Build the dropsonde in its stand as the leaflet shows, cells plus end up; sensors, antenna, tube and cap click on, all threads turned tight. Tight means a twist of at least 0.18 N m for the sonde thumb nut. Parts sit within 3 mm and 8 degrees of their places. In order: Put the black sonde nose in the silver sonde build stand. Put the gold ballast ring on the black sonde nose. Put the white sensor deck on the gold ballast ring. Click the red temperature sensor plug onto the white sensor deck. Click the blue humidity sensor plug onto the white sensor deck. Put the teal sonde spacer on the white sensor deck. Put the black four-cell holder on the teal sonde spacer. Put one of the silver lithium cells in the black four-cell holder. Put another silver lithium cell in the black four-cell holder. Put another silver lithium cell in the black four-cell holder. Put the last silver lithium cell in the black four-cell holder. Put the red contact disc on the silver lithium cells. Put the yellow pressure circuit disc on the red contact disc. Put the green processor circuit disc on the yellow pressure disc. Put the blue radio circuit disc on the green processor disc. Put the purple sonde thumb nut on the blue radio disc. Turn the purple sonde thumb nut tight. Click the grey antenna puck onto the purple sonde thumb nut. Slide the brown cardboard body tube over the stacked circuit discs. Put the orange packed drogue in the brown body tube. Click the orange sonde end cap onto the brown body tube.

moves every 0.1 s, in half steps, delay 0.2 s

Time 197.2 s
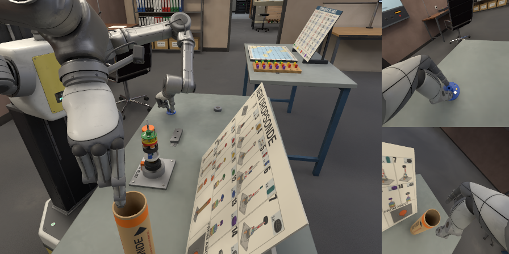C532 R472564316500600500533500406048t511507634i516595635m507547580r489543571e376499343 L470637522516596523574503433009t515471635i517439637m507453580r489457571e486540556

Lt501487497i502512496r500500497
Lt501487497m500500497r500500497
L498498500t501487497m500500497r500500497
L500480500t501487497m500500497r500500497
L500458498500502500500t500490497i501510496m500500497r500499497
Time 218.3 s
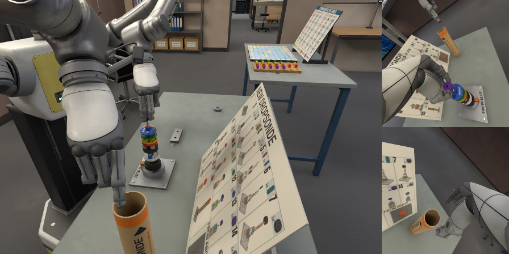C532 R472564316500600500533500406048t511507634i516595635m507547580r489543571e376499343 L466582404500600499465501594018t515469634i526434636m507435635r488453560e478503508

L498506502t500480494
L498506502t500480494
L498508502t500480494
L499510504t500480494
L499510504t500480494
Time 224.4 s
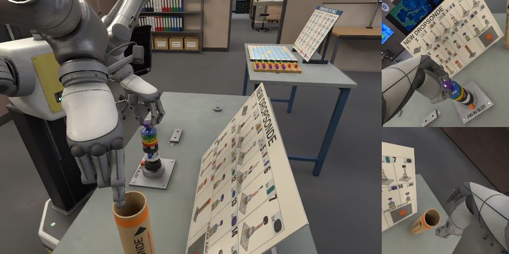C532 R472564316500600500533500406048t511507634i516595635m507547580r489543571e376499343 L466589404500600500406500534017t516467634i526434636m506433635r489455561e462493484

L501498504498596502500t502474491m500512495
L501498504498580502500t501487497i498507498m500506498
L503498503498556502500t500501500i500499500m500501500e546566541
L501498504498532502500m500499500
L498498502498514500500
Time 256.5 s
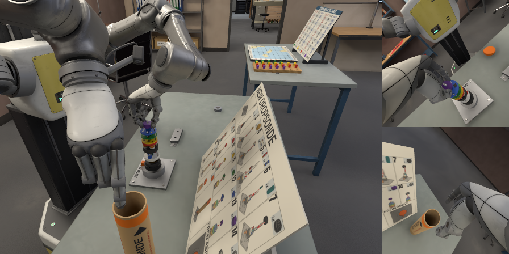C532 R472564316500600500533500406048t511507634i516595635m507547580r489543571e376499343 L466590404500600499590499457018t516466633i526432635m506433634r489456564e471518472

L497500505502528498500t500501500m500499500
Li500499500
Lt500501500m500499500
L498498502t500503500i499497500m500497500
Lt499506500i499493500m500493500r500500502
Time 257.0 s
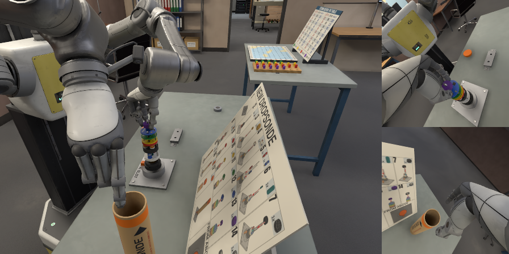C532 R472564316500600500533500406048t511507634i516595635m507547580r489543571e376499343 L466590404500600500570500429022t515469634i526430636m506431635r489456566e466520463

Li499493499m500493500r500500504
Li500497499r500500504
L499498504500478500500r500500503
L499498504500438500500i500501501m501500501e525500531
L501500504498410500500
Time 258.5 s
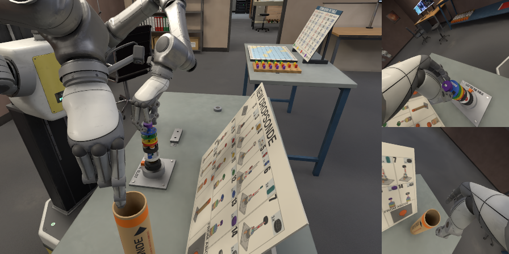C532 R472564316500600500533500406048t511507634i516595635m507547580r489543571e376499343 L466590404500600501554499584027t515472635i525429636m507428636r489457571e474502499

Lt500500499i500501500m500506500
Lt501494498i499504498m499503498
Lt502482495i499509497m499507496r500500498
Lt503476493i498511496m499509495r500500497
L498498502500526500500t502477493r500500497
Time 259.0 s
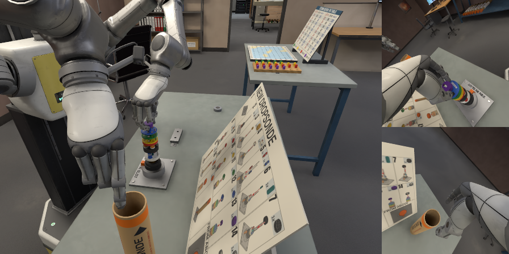C532 R472564316500600500533500406048t511507634i516595635m507547580r489543571e376499343 L466590404501600500546499589021t515471634i525434635m507433635r489457571e473498501

L498498502500570500500t502479493i498512496r500500497
L498498500500602500500t502478493i498513496m500509496r500500497
L500498500502612502500t502475491i498515495m500511495r500500497
L498498502502616500500t502473490i497516494m500512494r500499497e492560399
L497498503502616500500t502471489i497517494m499513494r500499497
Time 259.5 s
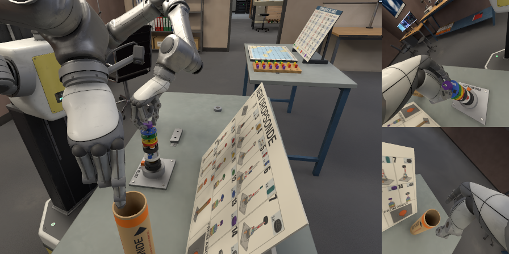C532 R472564316500600500533500406048t511507634i516595635m507547580r489543571e376499343 L466590404501600500586499551019t515468634i526433636m507434635r489456566e477507495

L496498501502616500500t502472490r500499497
L496498501502614500500t502472490
L497498503502598500500t501485496i499509498m500506498e453524414
L497498503504572499500t500500499i501500500m501500500r500500502
L497498503502544498500t500501500i500499500m501499500
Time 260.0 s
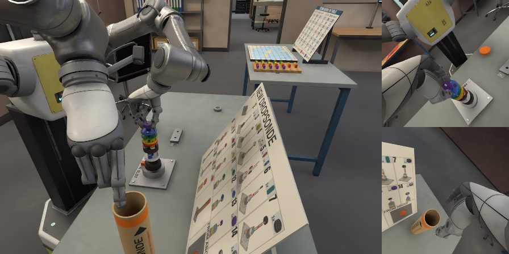C532 R472564316500600500533500406048t511507634i516595635m507547580r489543571e376499343 L466590403500600499587500451018t515468634i525433636m506434635r489455562e471520471

L498498502502520498500
Lt500501500i499499500m500499500
Lm500499500
Lt499504500i500495500m500494500
Lt499505500i500492499m500491500r500501504
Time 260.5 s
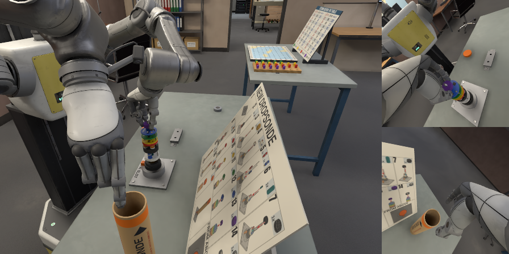C532 R472564316500600500533500406048t511507634i516595635m507547580r489543571e376499343 L466590403500600500570500429023t515471634i525431636m507432635r489455564e465520463

Lt499503500i500492499m500493500r500501505
Li500497499m500497500r500501506
hold
Li500502500
L499498504498478500500r500500501
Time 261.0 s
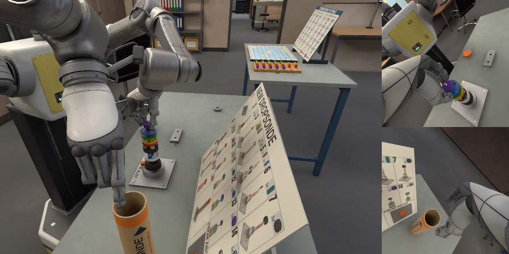C532 R472564316500600500533500406048t511507634i516595635m507547580r489543571e376499343 L466590403501600501570500429035t514475634i525423635m507424635r489457570e465520463

L499498504498438500500
L501500504498408500500
L501500504498400500500e540484571
L499496504498400500500
L497496503498398500500
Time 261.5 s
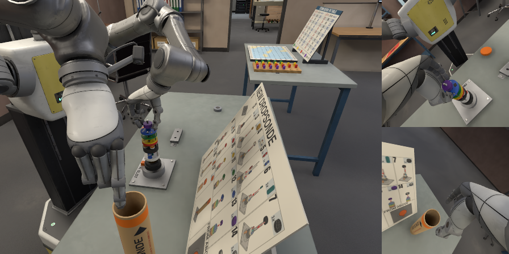C532 R472564316500600500533500406048t511507634i516595635m507547580r489543571e376499343 L466590403501600500595499470034t514475634i525424635m507424635r489457571e471519470

L497496503498398500500
L499496504496400501500e509456580
L499496504496400501500t500498500i500502500m500503500
L499498504496398501500t501496500i500504500m500505500
L499498504496420501500m500505500
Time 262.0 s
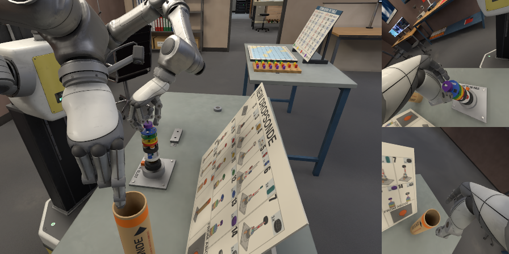C532 R472564316500600500533500406048t511507634i516595635m507547580r489543571e376499343 L466590404501600501581498559034t514475634i525424635m507424635r489457571e476508492

L499496504498462500500t500497500i500504500m500505500
Lt500497500i500504500m500505500
Lt500497500i500504500m500505500
Lt500501500i500504500m500501500
Li500504500
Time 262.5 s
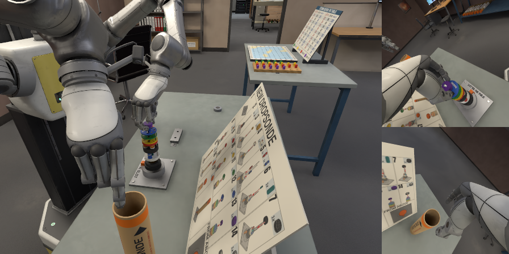C532 R472564316500600500533500406048t511507634i516595635m507547580r489543571e376499343 L466590404500600501546499589023t515471634i525431635m507431636r489457571e473499501

Li500504500
Lt501493499i500502500m500504499
L500500502500524500500t501485496i499504498m500507497r500500497
L500500502500570500500t501483496i499505498m499508497
L500500502500602500500t501483495i499508497m499509496r500500497
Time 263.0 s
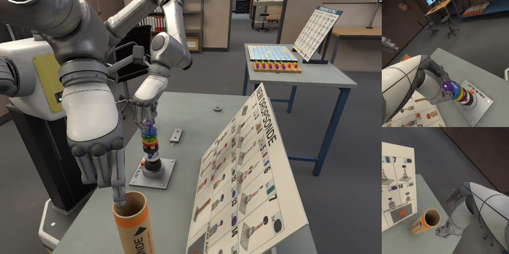C532 R472564316500600500533500406048t511507634i516595635m507547580r489543571e376499343 L466589404500600500548500587021t515471634i526434636m507432635r489457571e473499501

L500500500500614500500t502480494i499509497m499510496r500500497
L498500500502614500500t502478493i498511496m500512495r500500497e492560399
L496498501502614500500t502475492i498512496m500513495r500500497
L496500501502614500500t502473490i498513495m499514493r500499497
L498500500502614500500t502473490m499514494r500499497e453538396
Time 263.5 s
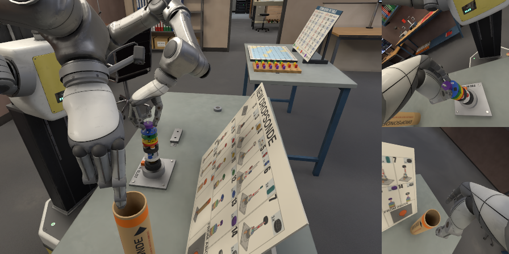C532 R472564316500600500533500406048t511507634i516595635m507547580r489543571e376499343 L466590404501600499599499511019t515469634i525434635m507433635r489457565e477513486

L498500502504600499500t501486496i499506498m500507497r500500499
L497498503504572499500t500501500i499500500m501500500r500501502
L497498503502544500500i500499500m500499500
Lt500501500
Li500499500m500499500
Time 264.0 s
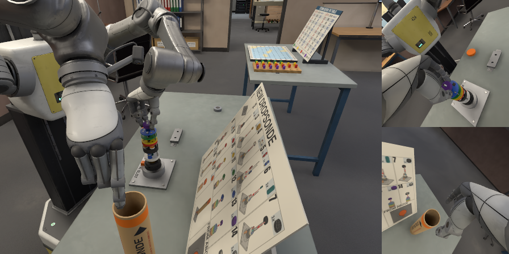C532 R472564316500600500533500406048t511507634i516595635m507547580r489543571e376499343 L466590403500600500573500432021t515470634i526433635m507432635r489457564e467521465

Lt500501500
Lt499504500i499495500m500495500
Lt499506500i500491500m500492500r500500503
Lt499504500i500491500m500494500r500500505
L498498502500494498500t500501500i500496500r500500505
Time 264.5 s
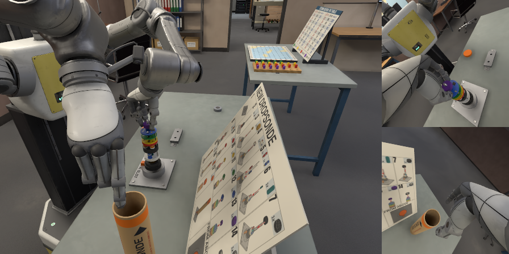C532 R472564316500600500533500406048t511507634i516595635m507547580r489543571e376499343 L466590403500600500570500429028t515473634i525429635m507428635r489457565e466521463

L499498504500460498500
L499498504498420500500i500501500
L501500506498402500500i500501500r500500501e541488567
L501498506498400500500
L498496502498400500500
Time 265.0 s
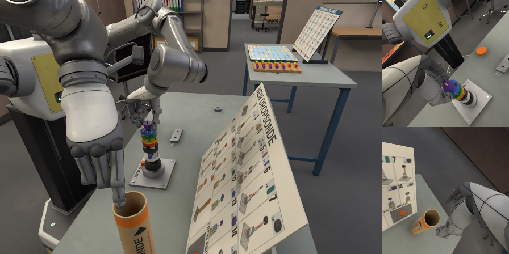C532 R472564316500600500533500406048t511507634i516595635m507547580r489543571e376499343 L466590403501600500592499461035t514475634i525423635m507424635r489457571e470520469

L498496502498398500500
L499496504496398501500e516460584
L499496504496398501500t500499500i500501500m500502500
L499496504496398501500t501496500i500504500m500505500
L499498504496406501500m500505500
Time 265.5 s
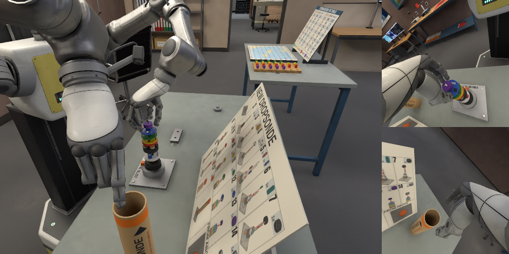C532 R472564316500600500533500406048t511507634i516595635m507547580r489543571e376499343 L466590403501600501586498552035t514475634i525424635m507424635r489457571e477510490

L499498504498442500500t501497500i500504500m500505500
L498496502498478500500t500497500i500504500m500505500
L500498502t500497500i500504500m500505500
Li500504500m500505500
Lt500502500i500504500m500501499
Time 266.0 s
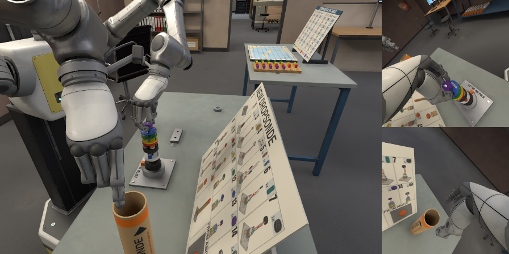C532 R472564316500600500533500406048t511507634i516595635m507547580r489543571e376499343 L466590404500600500546500589024t515471634i525430635m507431636r489457571e474500501

Lt500495499i500502499m500503498
Lt502483496i499506498m499508497r500499497
Lt503473491i498510496m499512495r500500497
Lt502480494i499509497m499510496r500500497
Lt502481494i499510497m500510496r500500497
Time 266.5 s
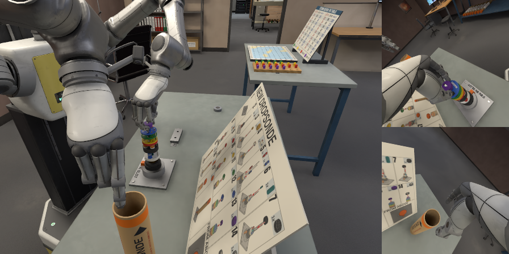C532 R472564316500600500533500406048t511507634i516595635m507547580r489543571e376499343 L466590404500600500546500589019t515468634i526432635m506434635r489456570e474500502

L498498502500514498500t501481494r500500497
L498498502500556498500t501481494i498510497r500500497
L498498500500596500500t501481494r500499497
L500500500502612502500t502478493i498511497m500511496r500499497e511566420
L500498500502614502500t502475492i498512496m500513495r500499497
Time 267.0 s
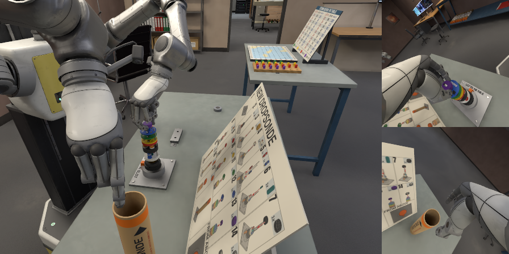C532 R472564316501600500533500406048t511507634i516595635m507547580r489543571e376499343 L466590404501600500569499572018t516468634i526433635m507434635r489456565e476503500

L498498502502614500500t502473490i497514495m499514494
L497500503502614500500t502472489r500499498
L497500503502614500500t502473489e456540393
L498500502502606500500t501482494i499509497m500509496
L498498500502582498500t500496499i500502499m501502499r500500501
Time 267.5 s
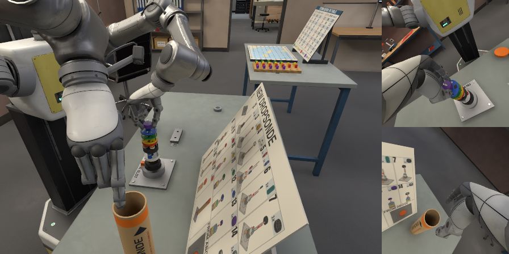C532 R472564316500600500533500406048t511507634i516595635m507547580r489543571e376499343 L466590404500600499597500475017t516467634i526432635m506434635r489455561e474518477

L498498502502552498500t500501500i501500500m501500500r500501501
L498498502502524498500t500501500i500499500m500499500
hold
Lt500501500i499499500m500499500
Lt499503500i499497500m500497500
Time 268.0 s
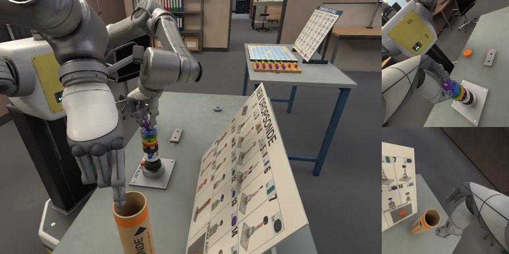C532 R472564316500600500533500406048t511507634i516595635m507547580r489543571e376499343 L466590403500600500570500429022t515469634i527430635m506432636r489455562e466521463

Lt499507500i499493500m500491500r500501504
Lt499505500i499493500m500490499r500501506
Lt500502500i500496500m500494499r500501506
Li501500500m500499500r500500505
L499498504500470500500i500501500m500502500r500500504
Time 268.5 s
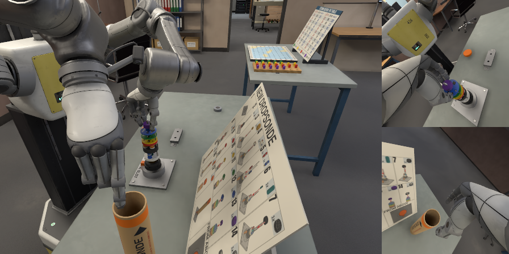C532 R472564316500600500533500406048t511507634i516595635m507547580r489543571e376499343 L466590403501600500570499429036t514475634i525423635m506423635r489456566e466521463

L499500504500430500500i500501500
L501500506498406500500e540490561
L501498506498400500500
L499496504498398500500
L497496503496398501500
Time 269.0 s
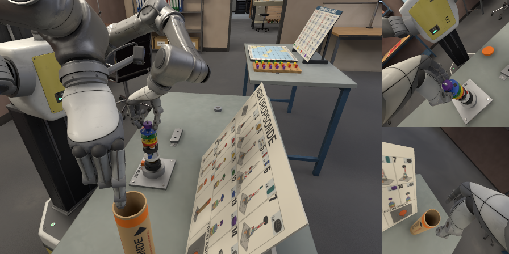C532 R472564316500600500533500406048t511507634i516595635m507547580r489543571e376499343 L466590403501600501596499474034t514475634i526424635m506424635r489456571e471519471

L499496504496400501500
L499496504496400501500t500501500e507456578
L499496504496398501500t500497500i500504500m500503500
L498496502498400500500i500505500m500504500
L499496504498430500500t501496500i500505500m500504500
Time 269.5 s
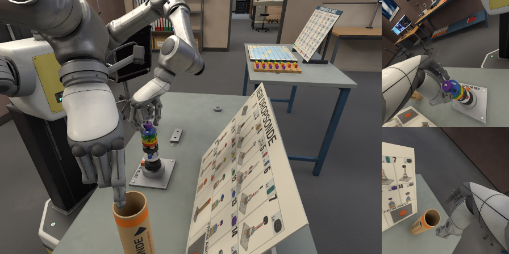C532 R472564316500600500533500406048t511507634i516595635m507547580r489543571e376499343 L466590404501600501578499563035t514475634i526424635m506424635r489456571e477509494

L499496504496468501500t500497500i500505500m500504500
L500498502t500497500i500505500m501504500
Lt500497500i500505500m501504500
Lt500501500i500503500m500504500
Li500500499m500504500
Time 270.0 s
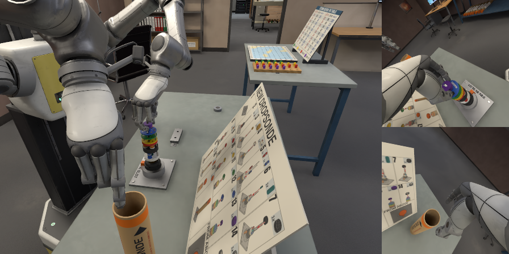C532 R472564316500600500533500406048t511507634i516595635m507547580r489543571e376499343 L466590404500600500546500589023t515470634i526432636m507431635r489456571e474500502

Lm500505500
Lt501492499i499504499m500502499
L499500504500514500500t501484497i499508499m499504498r500500497
L498500502502558500500t501484496m499504497
L498500500502596500500t501484495i498510497m500507497r500500497
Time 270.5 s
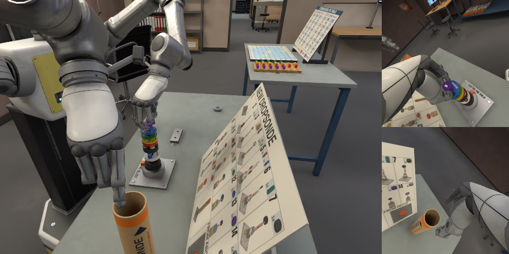C532 R472564316500600500533500406048t511507634i516595635m507547580r489543571e376499343 L466590404500600500547500588020t515470634i526433635m507434635r489456571e474500502

L500500500500610500500t501482494i498512496m500508496r500500497
L500500502500614500500t502479493i498513495m500509496r500500497e496560407
L498500502502616500500t502476492i498514495m499510496r500500497
L497500503502614500500t502473490i497516494m499511495r500499497
L498498502502614500500t502473490r500499497
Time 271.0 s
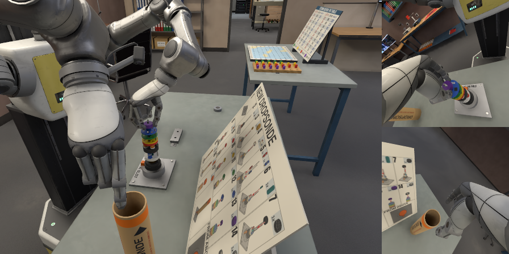C532 R472564316500600500533500406048t511507634i516595635m507547580r489543571e376499343 L466590404501600499599499517018t515469634i526434635m507435634r489456566e477513488

L498500502502606500500t501482495i498510497m500507497r500500499e451528406
L496498501504582499500t500496499i500503499m500502499r500501501
L496498501503552497500t500501500i501500500m500499500r500501502
L498500502502526498500i500499500
Lt500501500m500499500
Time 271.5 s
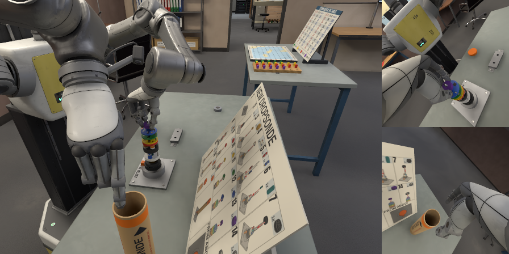C532 R472564316500600500533500406048t511507634i516595635m507547580r489543571e376499343 L466590403500600500575500434019t515469634i526433635m506435635r489456564e468521465

Li500499500m500499500
Lt499504500i500497500m500496500
Lt499506500i500492499m500491500r500500503
Lt499504500i499492499r500500505
Lt500501500m500495501r500500505
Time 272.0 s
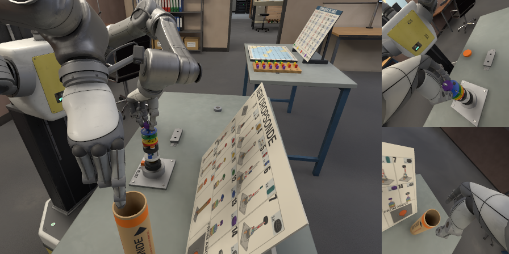C532 R472564316500600500533500406048t511507634i516595635m507547580r489543571e376499343 L466590403500600500570500429026t515473634i526429636m506431635r489457565e466521463

L499498504498488500500i500499500
L499498504498450500500r500500502
L499498504500416500500
L501498506500400500500i500501501
L501498504498398500500e538476580
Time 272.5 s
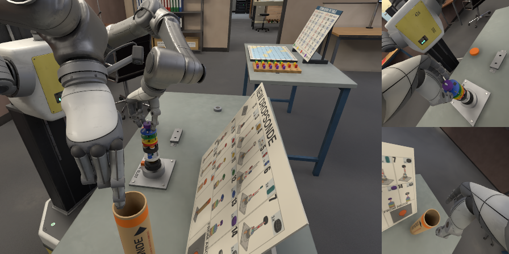C532 R472564316501600500533500406048t511507634i516595635m507547580r489543571e376499343 L466590403501600500585499448035t514475634i526423635m506424636r489457571e468521466

L498496502496400501500
L497496503498398500500
L499496504498398500500
L499496504496400501500t500499501i500501500m500501500
L499498504496400499500t500496499i500503499m500502499e489444564
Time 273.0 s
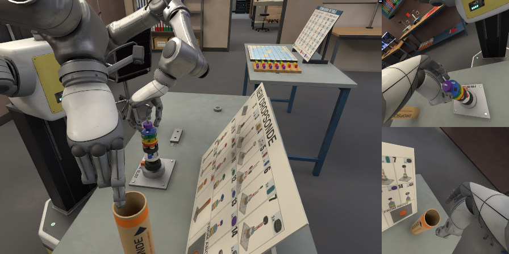C532 R472564316500600500533500406048t511507634i516595635m507547580r489543571e376499343 L466590403501600502592498538035t514475634i526424636m506424636r489457571e477513487

L499496504496412499500t500499500i500501500m501500500
L498496502498448500500m501500500
L498498502498482500500
hold
hold
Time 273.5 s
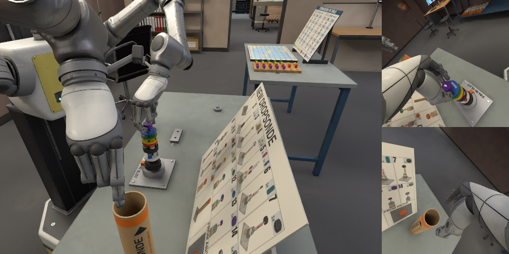C532 R472564316501600500533500406048t511507634i516595635m507547580r489543571e376499343 L466590404500600501546499589032t515473634i526425636m507425635r489457571e474500501

L501496504t500498500i500504500m499503500
L499494506t501495500i500506500m499505500
L499496504i500507500m500505500
Lt501496500i500507500m500505500
Lt500501500i500502499m500505500
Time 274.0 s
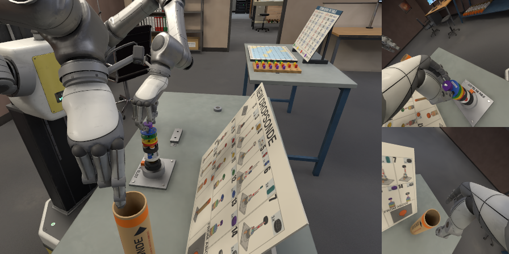C532 R472564316500600500533500406048t511507634i516595635m507547580r489543571e376499343 L466589404500600500546500589025t515470634i526430636m506429635r489457571e474500502

Lm500502500
Lt501486496i498509497m500505497r500500499
L499498504500508500500t503472491i498515496m499510495r500500497
L498498502500548500500t503472491m499511495
L500498502500590500500t502474491r500500497
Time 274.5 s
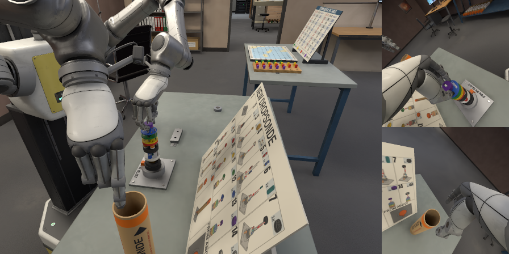C532 R472564316500600500533500406048t511507634i516595635m507547580r489543571e376499343 L466590404500600500547500589020t515469634i526433635m507433635r489457570e474500502

L502500502500610500500t503473490i497516494m500512495r500500497
L500500500500610500500t503469488i496518493m500514494r500500497
L498498500502590500500t504466486i496520493m500515493r500500497e488546417
L497498503502570500500t504464484i496521492m499516492r500499497
L497498505502558500500t504464484m499515493r500499497
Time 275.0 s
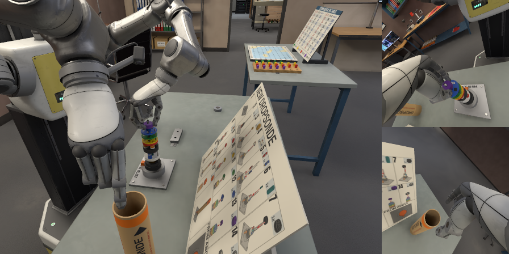C532 R472564316500600500533500406048t511507634i516595635m507547580r489543571e376499343 L466590404500600499597500525018t516468634i526433636m507433635r489457565e478513490

L499498504500556500500t504465485
L500498502500556500500t503465485r500499498
L498498502502556498500t503469487i496520492m500513494
L497498503502556498500t503465484i496522491m500514493r500499499
L497498503500556498500t503465484r500498499e471510449
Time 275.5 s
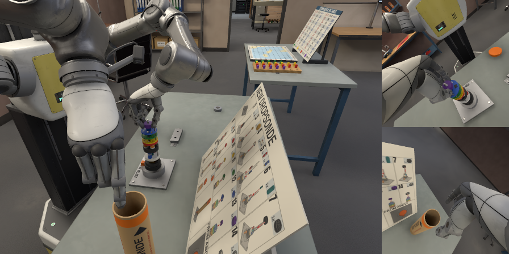C532 R472564316500600500533500406048t511507634i516595635m507547580r489543571e376499343 L466590404500600499596500471017t516467634i526433636m506434634r489455561e474520475

L498498502500554500500t503465484
L498498502502548500500t503465485
L498498502502530498500t503466485
L498498502500510498500t503466485
L499498504t503466485
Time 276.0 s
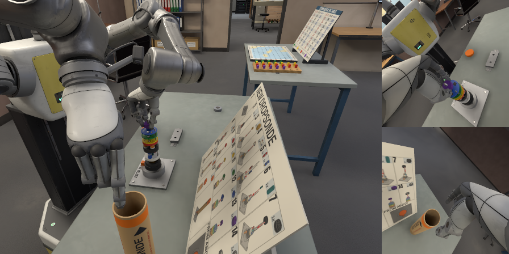C532 R472564316500600500533500406048t511507634i516595635m507547580r489543571e376499343 L466590404500600500571500430017t516467634i526432636m506434634r489453560e467522464

Lt503466485
Lt503466485
Lt502466485
Lt501482494i498512496m500507497
Lt500499500i500501500m500501500
Lt500501500i500499500m500499500
hold
Lt500500499i500499500m500499500
